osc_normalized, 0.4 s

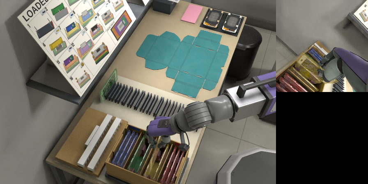R 420 543 220, 0 0 -100, 92 39 0, 4, tips 15 38 122, 24 57 121, 7 56 123, -8 28 65, -16 31 57. Base. Camera 90 1018 1205, 42 -48 -77, -76 -65 0

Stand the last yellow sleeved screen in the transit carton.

[-0.005, -0.009, -0.047, -0.013, 0.014, -0.079, 1.00, 0.000, 0.000, 0.000, 0.000, 0.000, 0.000, 0.000, 0.000, 0.000, 0.000, 0.000, 0.000, 0.000, 0.000, 0.000, 0.000, 0.000, 0.000]
